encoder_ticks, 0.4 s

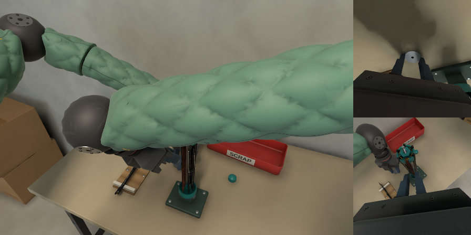R joints 118 14 -100 130 -102 98 132, 551 76 972, 62 -21 -76, -32 -95 0, 16. L joints 110 34 -125 106 110 -77 31, 697 162 754, -24 14 -96, -50 -87 0, 37. Torso joints 489. Camera 295 -122 1322, 65 46 -60, 57 -82 -2
3387,2211,906,3524,891,3165,3547,16,3297,2435,622,3253,3295,1176,2403,37,489

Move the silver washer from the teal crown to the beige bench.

3387,2212,906,3525,888,3163,3545,16,3294,2434,622,3250,3295,1177,2402,56,489
